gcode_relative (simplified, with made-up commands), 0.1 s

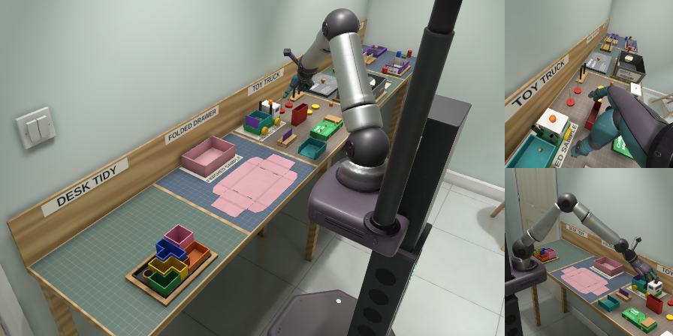R 550 -464 175, 46 5 -89, 4 -100 -3, 96, tips 15 -12 123, 24 106 124, 6 107 125, -10 40 66, -21 39 60. Base. Camera -197 967 916, 44 -68 -58, -82 -57 4

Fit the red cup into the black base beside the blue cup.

G91 G1 X-2.9 Y-13.4 Z-13.0 A0.3 B0.1 C-0.2 S96.0
